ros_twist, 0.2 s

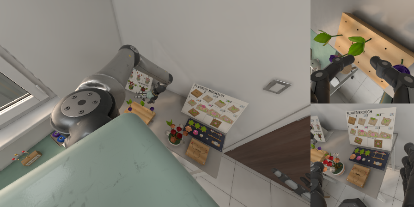R 474 -236 442, 55 71 -44, 68 -69 -25, 126, tips 0 -75 145, 23 74 147, 0 74 147, -23 74 147. L 418 538 168, -28 44 -85, 52 -68 -52, 25, tips 0 22 145, 23 -102 129, 0 -20 147, -23 -103 129. Base. Head 49 52. Camera 103 57 868, 40 47 -79, 76 -65 0

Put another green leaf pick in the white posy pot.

right_twist: {linear: {x: 0.000, y: 0.000, z: 0.000}, angular: {x: 0.00, y: 0.00, z: 0.00}}
right_gripper: {position: 0.126}
right_thumb: {thumb_x: 0.000, thumb_y: 0.000, thumb_z: 0.000}
right_index: {index_x: 0.000, index_y: 0.000, index_z: 0.000}
right_middle: {middle_x: 0.000, middle_y: 0.000, middle_z: 0.000}
right_ring: {ring_x: 0.000, ring_y: 0.000, ring_z: 0.000}
left_twist: {linear: {x: -0.011, y: 0.027, z: -0.051}, angular: {x: -0.02, y: 0.02, z: 0.07}}
left_gripper: {position: 0.019}
left_thumb: {thumb_x: 0.000, thumb_y: -0.013, thumb_z: 0.000}
left_index: {index_x: 0.000, index_y: 0.000, index_z: 0.000}
left_middle: {middle_x: 0.000, middle_y: 0.018, middle_z: -0.002}
left_ring: {ring_x: 0.000, ring_y: 0.000, ring_z: 0.000}
cmd_vel: {linear: {x: 0.000, y: 0.000}, angular: {z: 0.00}}
head: {pan: 0.00, tilt: 0.00}
